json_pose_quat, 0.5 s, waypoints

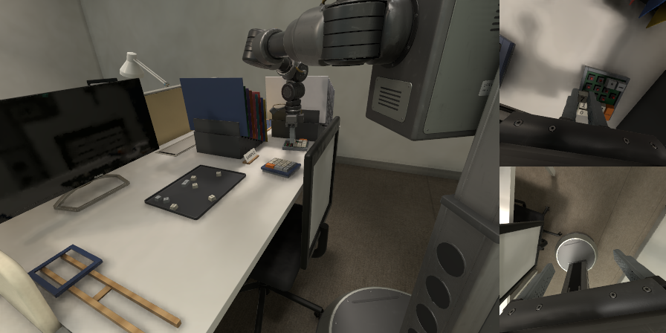R 351 -164 1033, 0 0 -100, 0 -100 0, 110. L 590 243 802, 0 0 -100, 94 -34 0, 18. Camera -436 486 1184, 90 -4 -43, -7 -100 -6
{"right": {"position": [0.351, -0.164, 1.033], "rotation": [0.000, 1.000, 0.000, 0.000], "gripper": 0.110}, "left": {"position": [0.590, 0.243, 0.802], "rotation": [0.001, -0.818, -0.575, 0.002], "gripper": 0.018}}

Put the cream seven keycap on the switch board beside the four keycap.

{"right": {"position": [0.351, -0.163, 1.034]}, "left": {"position": [0.604, 0.250, 0.799], "rotation": [0.002, -0.825, -0.565, -0.002], "gripper": 0.015}}
